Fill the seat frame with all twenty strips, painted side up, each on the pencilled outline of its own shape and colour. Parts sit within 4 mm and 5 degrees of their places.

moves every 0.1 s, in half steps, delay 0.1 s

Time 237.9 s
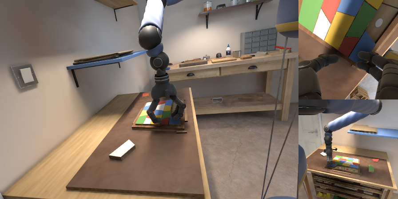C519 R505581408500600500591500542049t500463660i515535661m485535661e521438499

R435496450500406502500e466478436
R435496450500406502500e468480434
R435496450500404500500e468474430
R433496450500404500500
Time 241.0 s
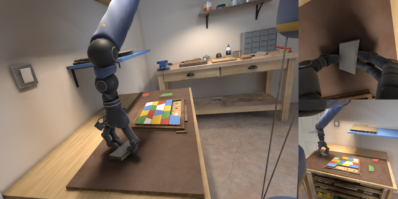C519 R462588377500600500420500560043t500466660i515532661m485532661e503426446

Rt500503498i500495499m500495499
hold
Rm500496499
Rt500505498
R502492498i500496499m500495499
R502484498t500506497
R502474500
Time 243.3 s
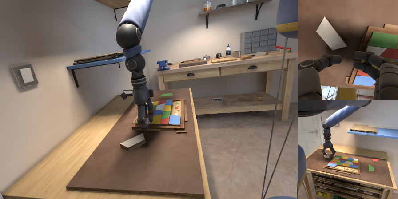C519 R486578402501600500514500599030t500473658i515526660m485525660e514426485

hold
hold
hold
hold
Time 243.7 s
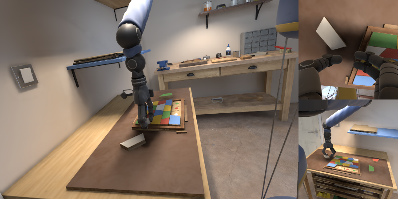C519 R486578402501600500513500599030t500473658i515526660m485525660e514426485

R500498496500496500500t500495500i500505500m500505500e500510504
R494498492500490500500t500490502i500510502m500510502e500522502
R483498481500476502500e496524492
R470498468500460502500m500506501e488516471
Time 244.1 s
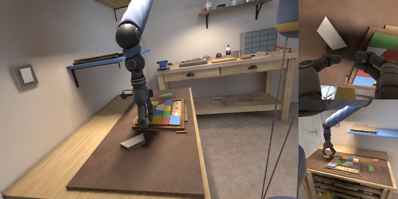C519 R485578401501600500508500600043t500467659i515532661m485531661e513429485

R460504458500444500500e479502447
R455512453502436500500
R457518455502440502500
R466520464500452502500
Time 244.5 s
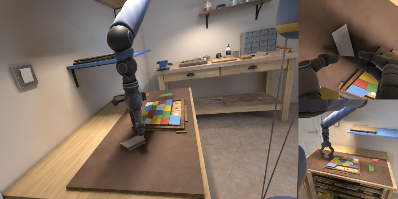C519 R476580392501600500467500594050t500463660i515535662m485535661e509428471

R481518481500470502500e499544490
R491512489498484502500e502544504
hold
R500498496500498502500
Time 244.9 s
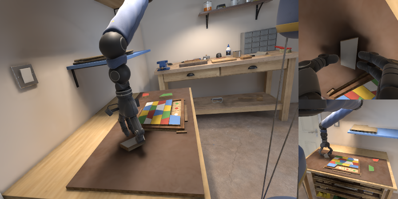C519 R472584388500600500448501586050t500463660i515535662m485535661e508433469

R502498496
hold
hold
hold
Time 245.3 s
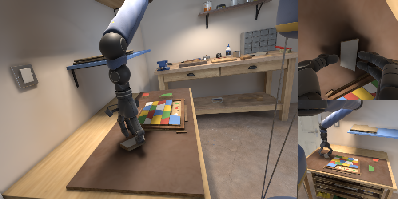C519 R471584388500600500448500585050t500463660i515535662m485535661e508433469

hold
hold
R502502500
R500508500
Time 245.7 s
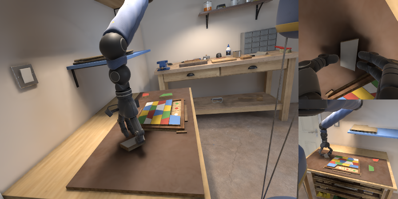C519 R471584388500600500448500585050t500463660i515535662m485535661e508434469

R500512498
R502514498
hold
R504502498
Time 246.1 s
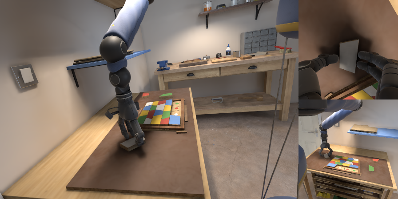C519 R471588388500600500448500585050t500463660i515535662m485535661e508436469

R502498498
hold
Rt500505498i500496498m500496498
Ri500495498
Rm500496499
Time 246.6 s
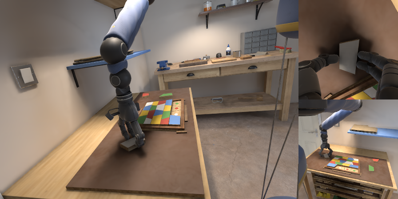C519 R471588388500600500448500585044t500466659i515533660m485533660e508436468

Ri500495500m500495500
Rt500503500i500499500m500499500
Rt500506498i500498499m500498499
Rt500509497i500496498m500497498
Rt500509497i500495498m500495498
Ri500494498
R502496500
R502494498
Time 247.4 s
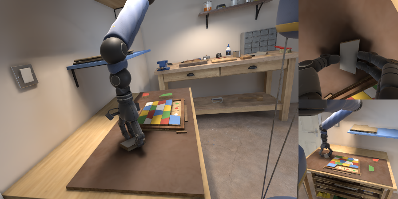C519 R471588388500600500448500585043t500467659i515533660m485533660e508436469

R502488498
R502480498
R504470500500502500500
R506462500500506500500
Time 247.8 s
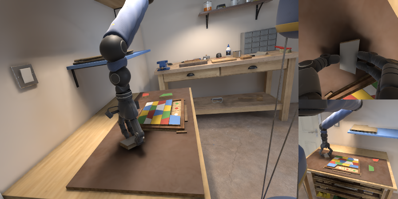C519 R471584389500600500448500586043t500468659i515533660m485533660e508434470

R513462511500516500500
R527468522500530500500
R544480539500552500500
R557490554500570500500
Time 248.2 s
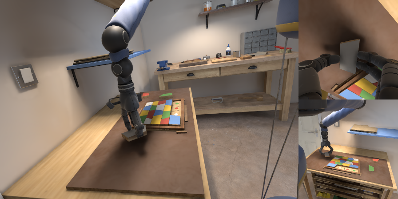C519 R476578394499600500470500595043t500468659i515533660m485533660e511432479

R566496564500582498500
R572498568500588498500e539522584
R574498571500592500500e545522587
R574498569500594500500e549522587
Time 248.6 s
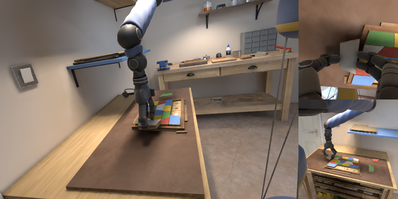C519 R491578408499600500533500594043t500468659i515533660m485533660e520436498

R574498569500592498500e551520583
R572496568500592498500
R572498568500590498500
R572500566500588500500
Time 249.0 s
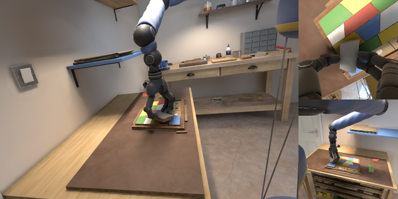C519 R506578424500600500585500552043t500468659i515533660m485533660e532440516

R566498562502582500500e556510567
R559500556502574498500e551508557
R548500543500560498500e545504549
R540502534500548498500
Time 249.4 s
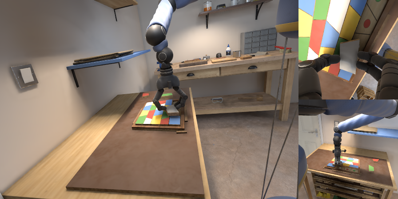C519 R519578437500600500600500496043t500468659i515533660m485533660e543442529

R529502524500534500500
R519502517500524500500
R511502509500512498500
R508500502502504498500
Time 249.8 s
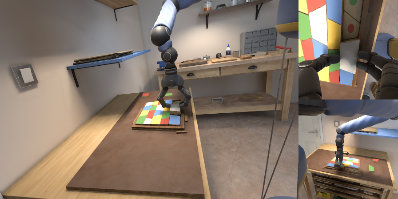C519 R523579440500600500598500480043t500468659i515533660m485533660e548443533

R504498498502502500500
hold
hold
hold
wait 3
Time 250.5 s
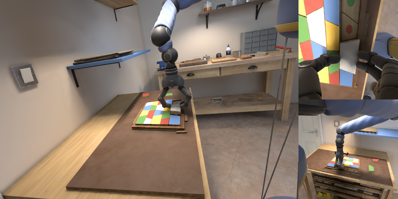C519 R523579440500600501598500480043t500468659i515533660m485533660e547443533

R500498500
R500502502
R500508502
R502510500
R500508496
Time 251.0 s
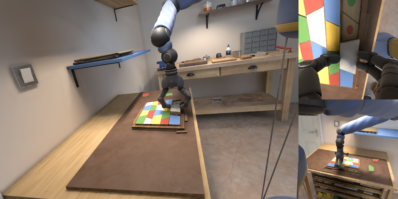C519 R523581441500600501598500480043t500468659i515533660m485533660e547444532

R498506494
R498508494
R502510496
R502510498
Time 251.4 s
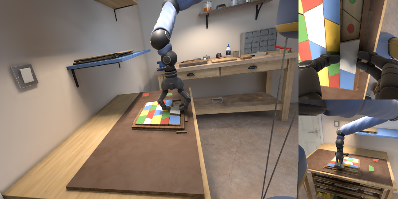C519 R522583440500600501598500480043t500468659i515533660m485533660e547446531

R502508498
hold
hold
Rt500506498i500495499m500495499
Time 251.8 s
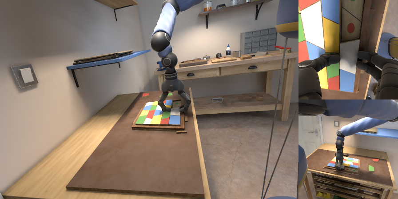C519 R522585440500600501598500480043t500468659i515533660m485533660e546446531

Rt500502499i500498499m500498499
Rt500499500i500501500m500501500
Rt500497500i500502500m500502500
Rt500496501i500504503m500504503
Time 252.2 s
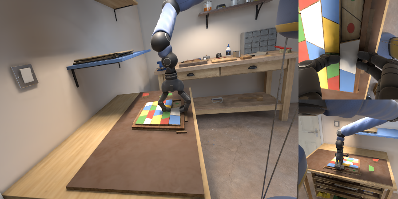C519 R522585440500600501598500480044t500467659i515533661m485533660e547446531

Rt500496500i500503501m500503501
hold
hold
R502496498t500498501
R502488498
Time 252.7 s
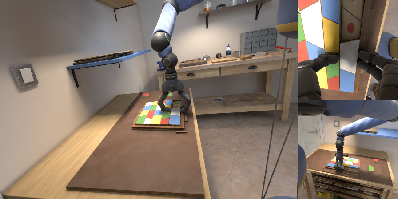C519 R522585440500600501598500480050t500464659i515536662m485536662e547446531

R502476498
R502462498t500500501
R504454498m500499500e507474512
R502458498i500499500e505474510
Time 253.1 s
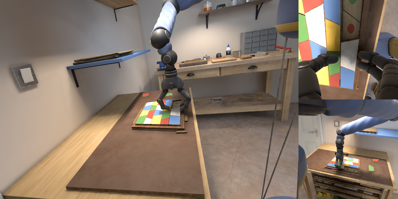C519 R522580440500600501598500480051t500462660i515536662m485536662e547443533

R500464498
R502480498
R502492498500500500500
hold
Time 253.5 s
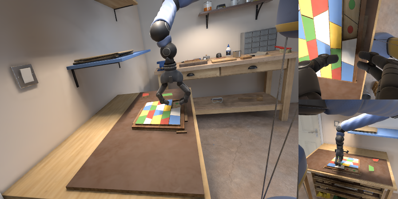C519 R522574440500600501598500480051t500463660i515535662m485535662e548440533

hold
R500498504t500497506i500508512m500508512
R495500514500502500500t500487516i500509514m500509514
R488500535498506500500t500488515m500507512
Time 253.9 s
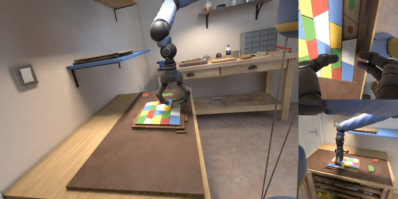C519 R522574441500600500598500480057t500461664i515540668m485540668e549440534

R478500559496508502500i500505506m500504506
R471500584494512506500t500495503i500504503m500504503
R464500604488516507500t500499500i500503502e602486576
R459498616481516509500t500501499
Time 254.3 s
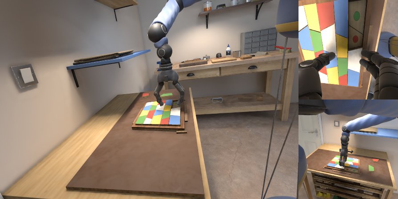C519 R516575456498600497596501472077t500448677i515548677m485548677e564438547

R457496618477516513500
R457498618475518515500
R457498620471518514500
R457498618469516516500
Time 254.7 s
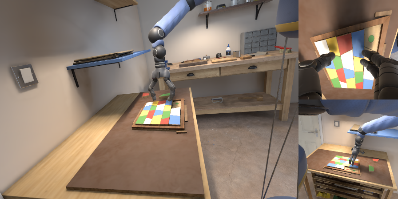C519 R506575481489598481592502460076t500450677i515549678m485548678e590437561

R457498620469516516500
R457498620467516514500
R457498620467516512500
R455500619469516510500
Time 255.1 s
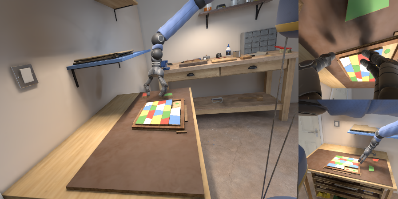C519 R496575506478589461586500449076t500450677i515549678m485548678e605436566

R455500617473516508500e498504500
R457506616478514507500
R457508610482514503500
R469514590486512499500
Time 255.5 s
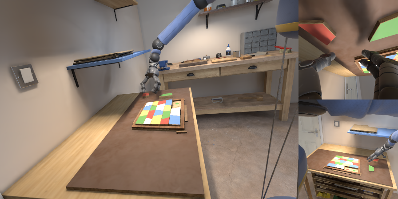C519 R486576531469579448581493441076t500450677i515549678m485548678e603438565

R474514567492508500500
R484510539498506500500
R493506518
R500500504
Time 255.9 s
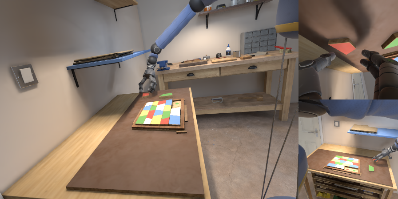C519 R481580545467577445577488438076t500450677i515549678m485548678e598441563

hold
hold
hold
hold
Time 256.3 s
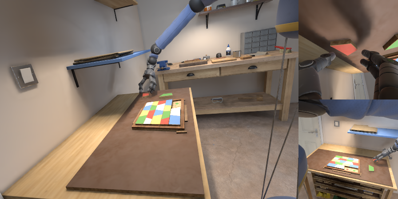C519 R481580545467577445577489437076t500450677i515549678m485548678e598441563

R496502498
R494508498
R496514498
R500516498
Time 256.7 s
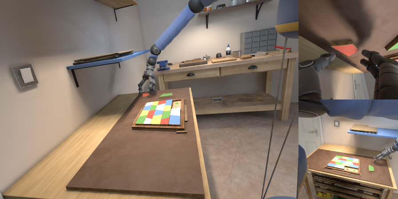C519 R479582545467577445577489437076t500450677i515549678m485548678e596442562

R502512496
R502506498500500500500
R504502498
R504500498
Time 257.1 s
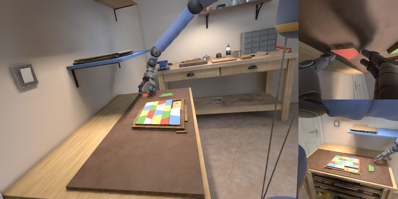C519 R479585545467577445577488438076t500450677i515549678m485548678e594444562

hold
hold
hold
R498510492t500507493i500492491m500492491
R495522488t500511487i500488485m500488485
